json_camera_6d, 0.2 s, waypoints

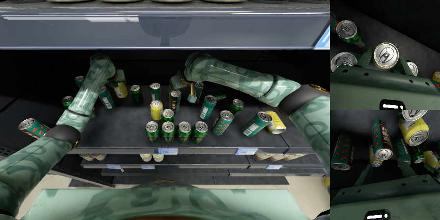R 56 -107 538, -25 13 96, -91 32 -27, 71. L -268 -150 631, -13 10 99, 97 -18 15, 65. Base. Head 0 50. Camera 525, 0 -64 -77
{"right": {"position": [0.056, -0.107, 0.538], "rotation": [0.339, 0.940, -0.037, -0.908, 0.317, -0.274], "gripper": 0.071}, "left": {"position": [-0.268, -0.150, 0.631], "rotation": [-0.193, -0.979, 0.071, 0.972, -0.182, 0.147], "gripper": 0.065}, "base": [0.000, 0.000, 0.000], "head": [0.000, 0.873]}

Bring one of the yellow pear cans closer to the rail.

{"right": {"position": [0.056, -0.106, 0.538], "rotation": [0.339, 0.940, -0.036, -0.908, 0.317, -0.273], "gripper": 0.071}, "left": {"position": [-0.255, -0.132, 0.614], "rotation": [0.076, -0.994, 0.084, 0.995, 0.071, -0.064], "gripper": 0.055}, "base": [0.000, 0.000, 0.000], "head": [-0.002, 0.872]}
